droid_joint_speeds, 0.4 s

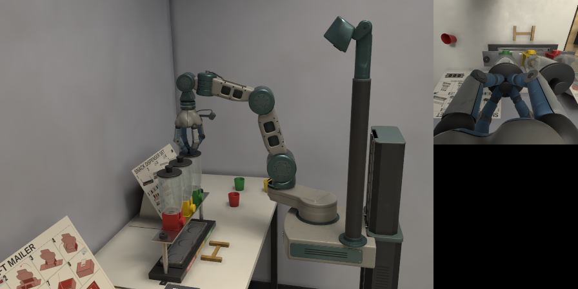R joints 29 -38 8 74 1 97 -36, 555 -23 381, 1 0 -100, 71 71 1, 17, tips 0 -18 157, 18 0 157, 0 18 157, -18 0 156. Torso joints 584. Base. Camera 12 1473 851, 27 -92 -28, -96 -27 -4

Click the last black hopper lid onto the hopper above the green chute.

[0.02, -0.03, 0.00, 0.11, 0.02, -0.11, -0.01, 0.99, -0.003, 0.003, -0.002, 0.002, 0.005, 0.002, 0.000, 0.000, 0.000, 0.005, 0.008, -0.007, -0.001, 0.000, 0.000, 0.000]
